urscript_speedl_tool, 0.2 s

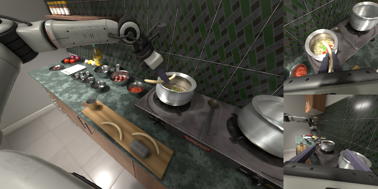R 406 184 -1, -32 7 94, 95 0 32, 128. L 110 250 407, 57 79 24, 39 0 -92, 14. Base. Head 23 40. Camera 548, 0 64 76, 100 0 0

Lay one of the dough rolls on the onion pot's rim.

speedl(in_tool([0.000, 0.000, 0.000, 0.00, 0.00, 0.00]), a=5) # right
rq_move(0) # right
speedl(in_tool([0.094, 0.045, 0.051, -0.70, -0.01, 0.90]), a=5) # left
rq_move(229) # left
set_base([0.000, 0.000, 0.00])
set_head([0.00, 0.00])
